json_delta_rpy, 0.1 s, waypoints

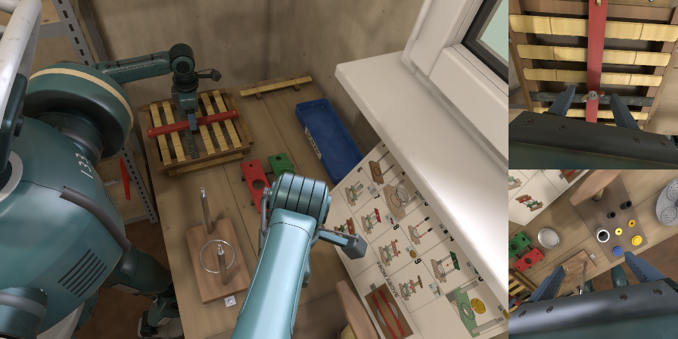R 416 -18 273, 0 0 -100, 0 -100 0, 110. L 171 533 62, 1 0 -100, 18 -98 0, 64. Base. Camera 364 -245 845, 0 60 -80, 100 2 1

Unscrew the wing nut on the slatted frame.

{"right": {"position": {"x": -0.1, "y": 0.0, "z": -0.6}}, "left": {"position": {"x": -0.4, "y": 0.1, "z": -0.8}, "rotation": {"roll": -0.2, "pitch": 0.2, "yaw": -36.8}, "grip": 0.28}, "base": {"forward": -0.3, "left": -0.1, "turn_left": 0.0}}
